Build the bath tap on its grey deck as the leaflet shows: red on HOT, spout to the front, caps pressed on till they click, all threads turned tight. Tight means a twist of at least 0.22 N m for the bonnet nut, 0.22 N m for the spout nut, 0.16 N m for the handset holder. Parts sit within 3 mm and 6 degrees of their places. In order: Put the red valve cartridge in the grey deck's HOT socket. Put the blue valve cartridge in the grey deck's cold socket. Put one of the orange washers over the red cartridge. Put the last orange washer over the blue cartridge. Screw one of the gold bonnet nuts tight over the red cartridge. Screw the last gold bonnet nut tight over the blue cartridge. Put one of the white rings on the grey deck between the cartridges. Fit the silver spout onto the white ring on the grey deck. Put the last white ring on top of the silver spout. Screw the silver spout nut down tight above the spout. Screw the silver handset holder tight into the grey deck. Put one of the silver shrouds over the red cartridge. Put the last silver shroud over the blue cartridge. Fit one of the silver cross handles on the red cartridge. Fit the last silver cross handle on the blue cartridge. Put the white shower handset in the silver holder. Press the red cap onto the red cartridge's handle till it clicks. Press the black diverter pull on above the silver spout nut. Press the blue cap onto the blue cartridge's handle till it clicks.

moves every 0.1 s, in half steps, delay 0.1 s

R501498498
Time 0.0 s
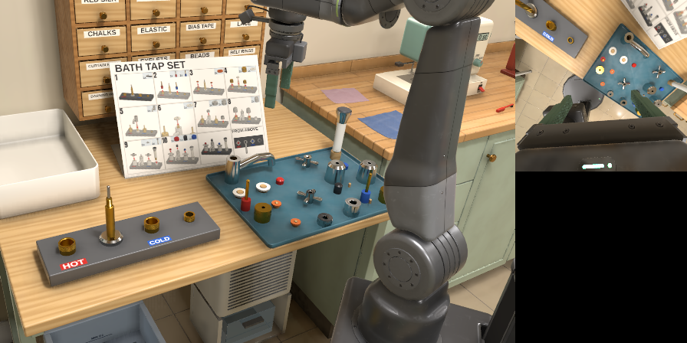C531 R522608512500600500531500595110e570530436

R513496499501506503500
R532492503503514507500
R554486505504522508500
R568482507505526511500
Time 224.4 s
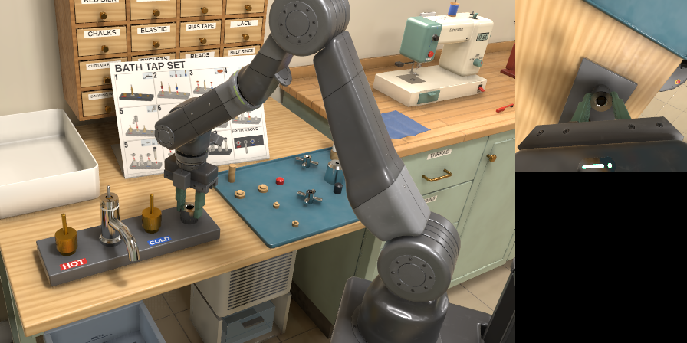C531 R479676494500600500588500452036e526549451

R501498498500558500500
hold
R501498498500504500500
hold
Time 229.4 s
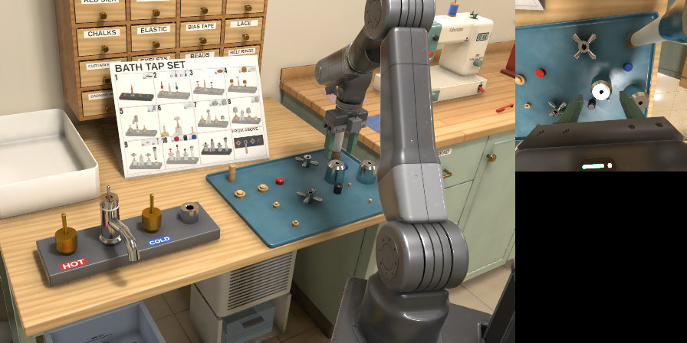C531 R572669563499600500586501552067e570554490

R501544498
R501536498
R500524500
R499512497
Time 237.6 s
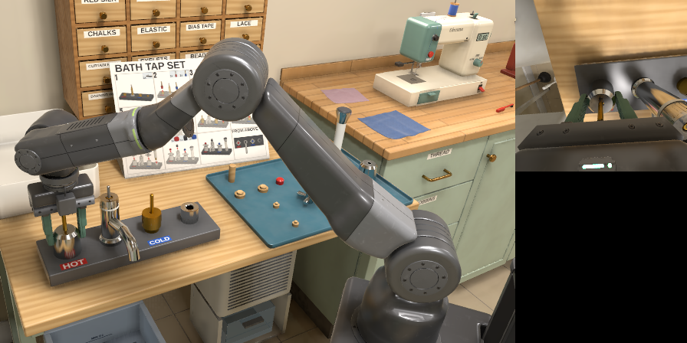C531 R421672460500600500586500551051e499570433

hold
hold
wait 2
R502472501
R502442501
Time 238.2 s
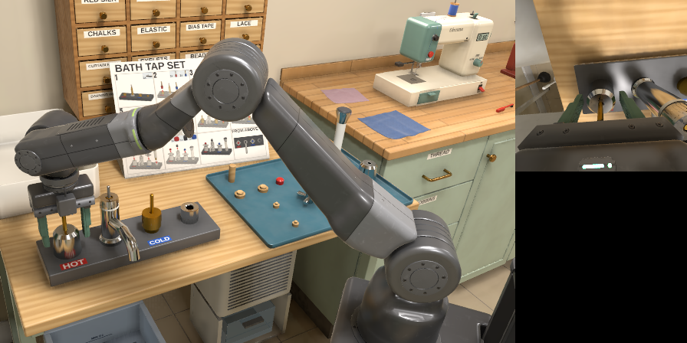C531 R421673460500600500586500551067e499570433

R506414502
R511400505
R521396512
R534404521
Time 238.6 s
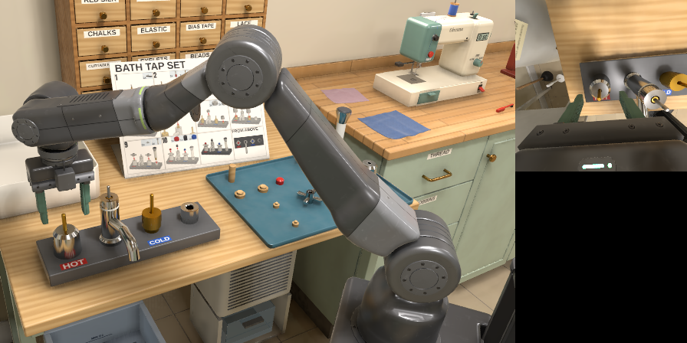C531 R422656460499600501586500551067e505563432

R552416533
R570434543
R581456548
R588478552
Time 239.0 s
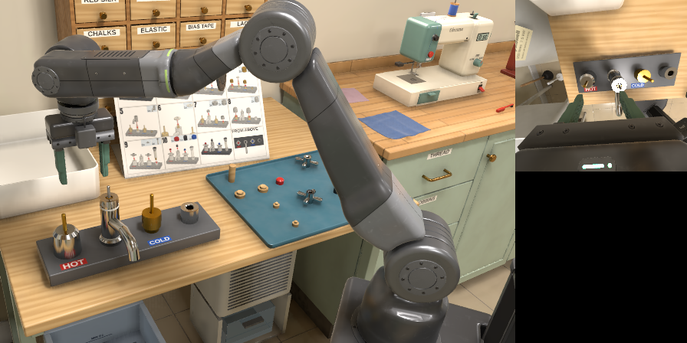C531 R431639466499600500586500551067e516553434

R591496555
R591506555
R591512555
R591516555
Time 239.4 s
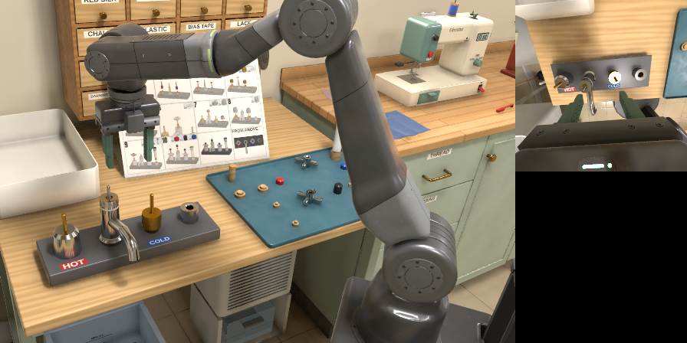C531 R452636479499600500586500551067e529544438

R591516555
R591516555
R591516555
R589516554
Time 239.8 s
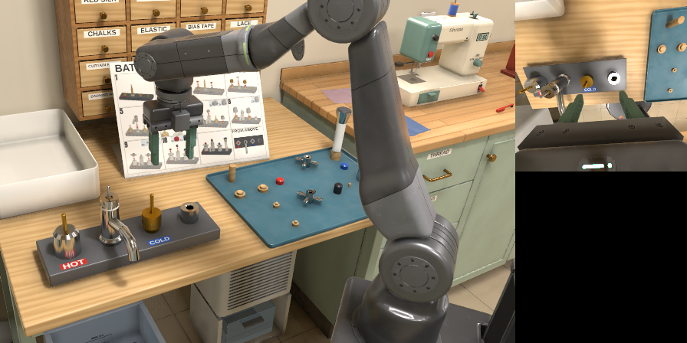C531 R472640491499600500586500551067e540540442

R589514554
R592516553
R592516553
R589514554
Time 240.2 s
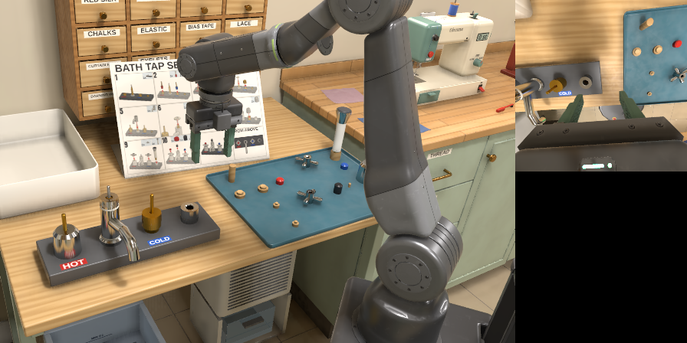C531 R492644503499600500586501551067e548537446

R589514554
R591516555
R589516554
R589516554
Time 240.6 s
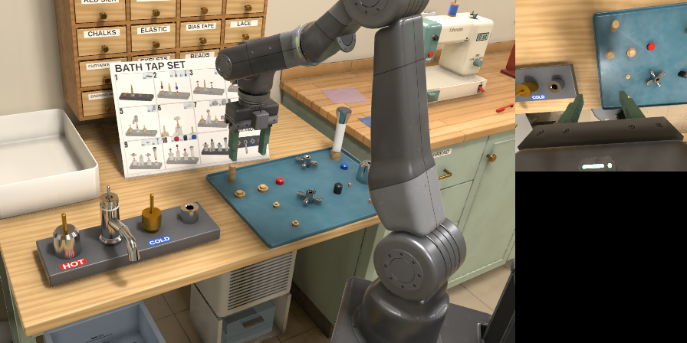C531 R512647516499600500586501551067e554537451

R591516552
R589516554
R589516554
R589516554
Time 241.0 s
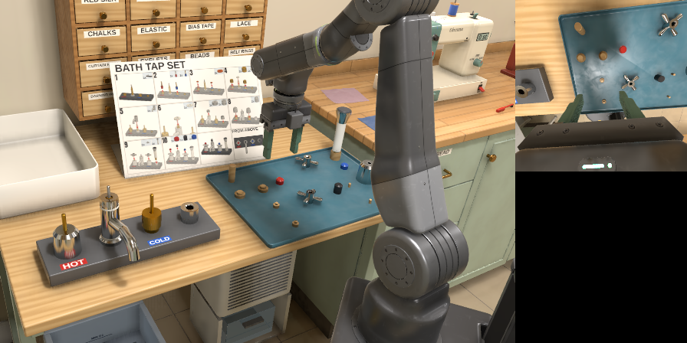C531 R531651528499600500586501552067e559538458

R589514554
R589516554
R589516554
R589516554
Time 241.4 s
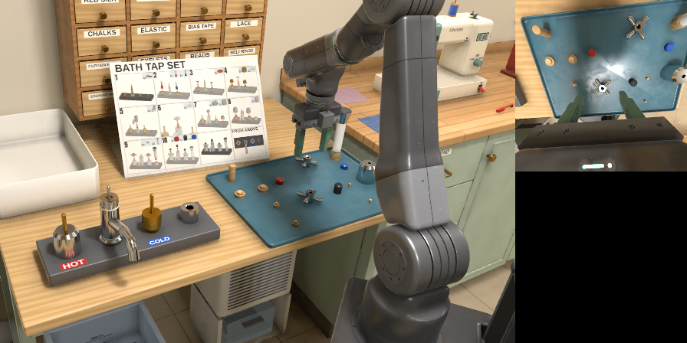C531 R551655540499600500586501552067e564540467

R589514554
R588516552
R588518552
R588520552
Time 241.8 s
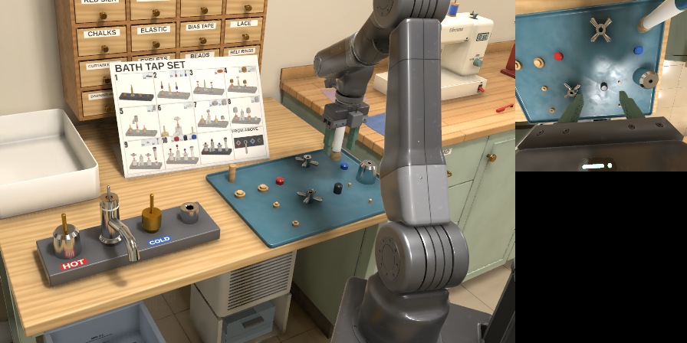C531 R571659552499600500586501552067e571545478

R588522552
R583524549
R563526536
R540524523
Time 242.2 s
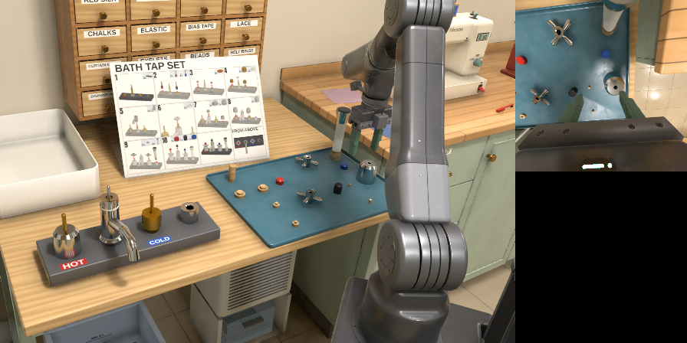C531 R590664564499600500586501552067e579552489

R518514510
hold
hold
hold
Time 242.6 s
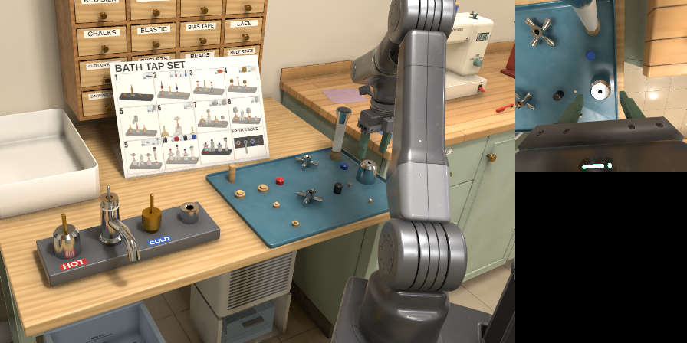C531 R596668567500600500586500551067e581555493

hold
hold
R497500498
hold
hold
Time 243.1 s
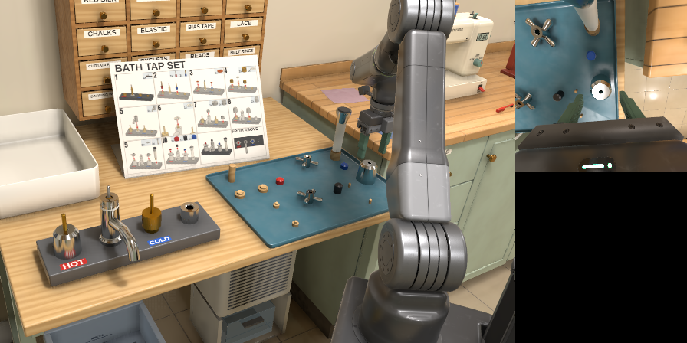C531 R595668567500600500586500551067e581555493

R499498497
hold
R499508497
R499524497
R498538499
R498544499
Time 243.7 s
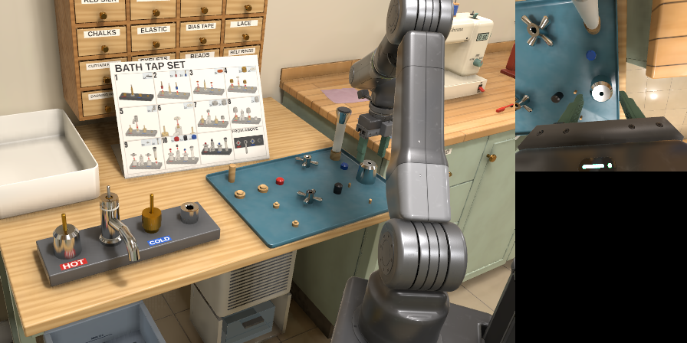C531 R595671567500600500586500551067e581556494

R499540497
R501532498
R501518498
hold
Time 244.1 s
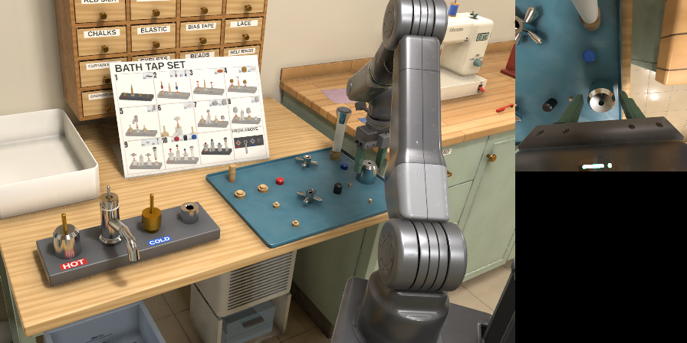C531 R595680567500600500586500551067e581560498

R499500497
R499498497500500500460
R498498499500500500460
R498498499500500500460
hold
R501500498500500500460
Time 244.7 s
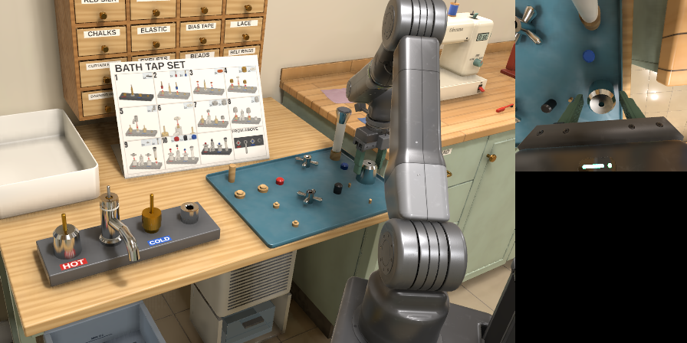C531 R595680567500600500586500551065e581560498

R501500498500500500490
R501498498500500500490
R499498497500500500490
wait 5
R490476493
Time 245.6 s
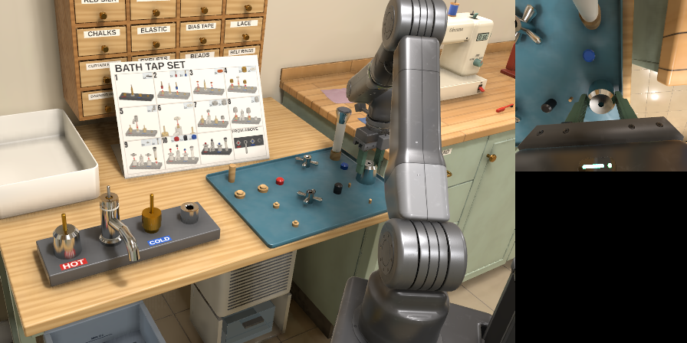C531 R595680567499600500586500551050e581560498

R477454484
R449450468
R424458451
R413466443
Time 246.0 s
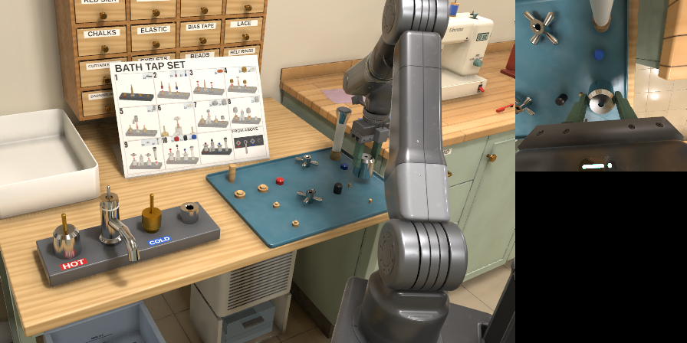C531 R589673563500600500586500551050e578555492

R411472442
R410476444
R410478444
R411478442
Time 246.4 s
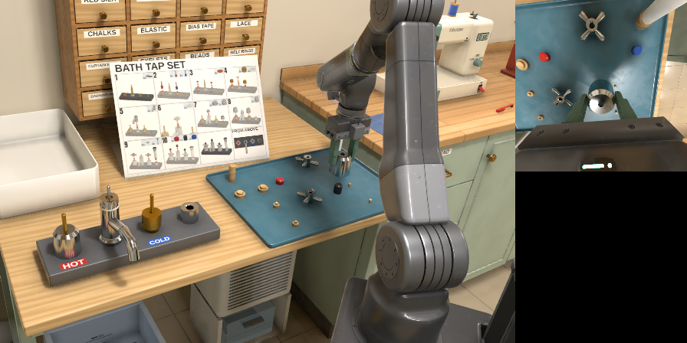C531 R570666551500600500586500551050e569547481

R411478442
R411478442
R411478442
R411478442
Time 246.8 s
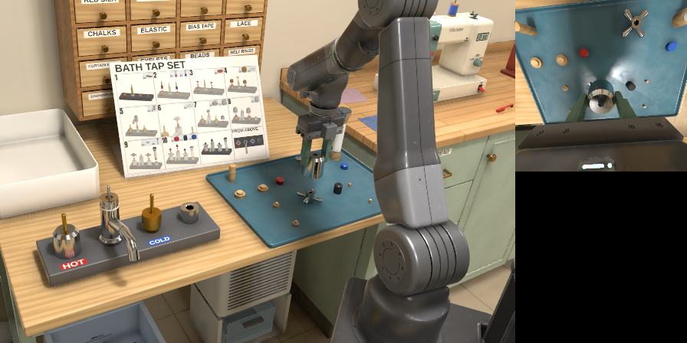C531 R550662539500600500586500551050e562542470

R410480444
R410480444
R411478442
R411478442
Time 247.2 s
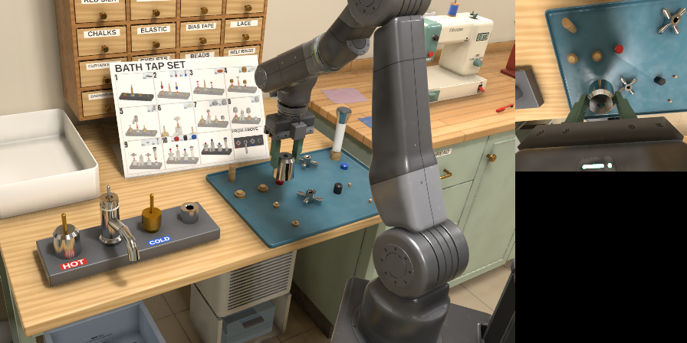C531 R533658528500600500586500551050e556539460

R411478442
R411478442
R411478442
R410478444
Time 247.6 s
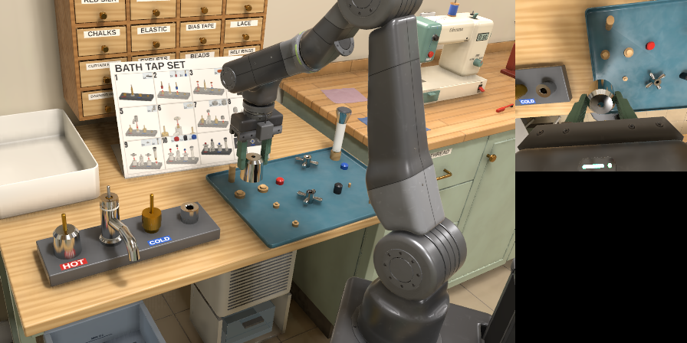C531 R510653514500600500586500551050e551538453

R410478444
R411480442
R411480442
R411480442
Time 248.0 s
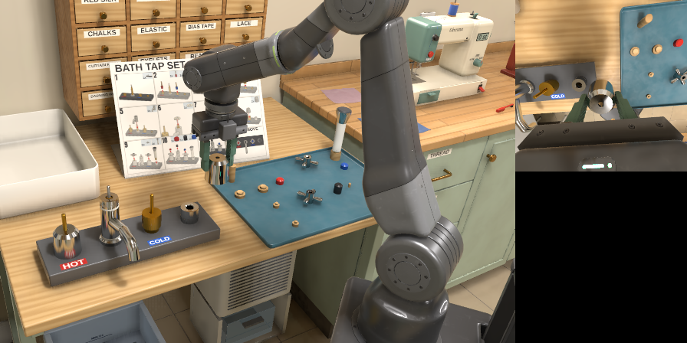C531 R490649502500600500586500551050e545539447

R413482443
R412484445
R416488445
R435498456
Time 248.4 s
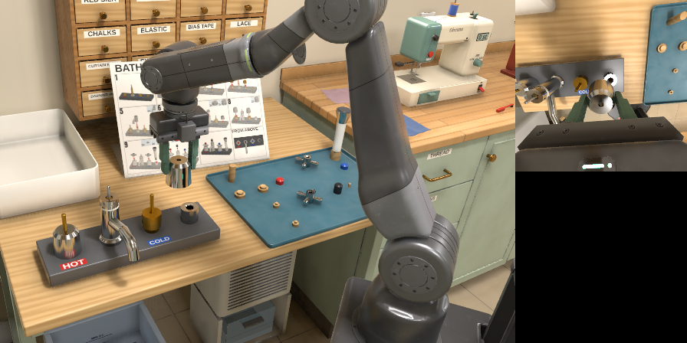C531 R470645489500600500586500551050e536541442

R457508471
R480508487
R495502497500500500500
hold
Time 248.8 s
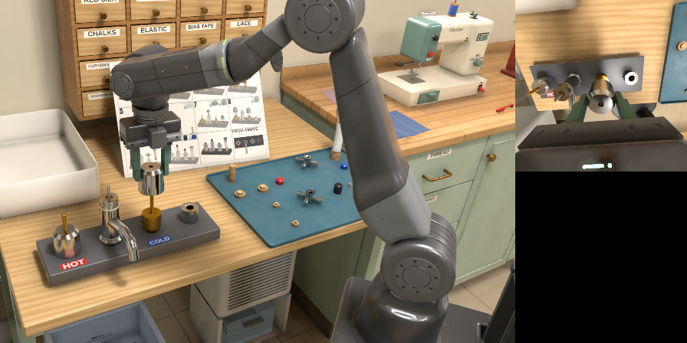C531 R459646482500600500586500551050e530544440

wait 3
R503498499
R506498499
hold
hold
